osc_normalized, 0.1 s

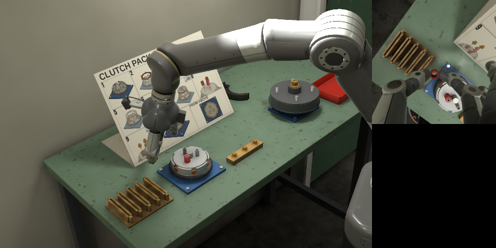R 674 182 115, 22 7 -97, 27 -96 -1, 14, tips 0 -19 176, 30 110 167, 0 19 178, -30 111 168. Base. Camera 55 1055 897, 42 -72 -55, -88 -46 -7

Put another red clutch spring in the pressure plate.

[-0.040, -0.088, -0.003, -0.004, -0.005, -0.130, 1.00, 0.000, 0.000, 0.000, 0.000, 0.000, 0.000, 0.000, 0.000, 0.000, 0.000, 0.000, 0.000, 0.000, 0.000, 0.000]
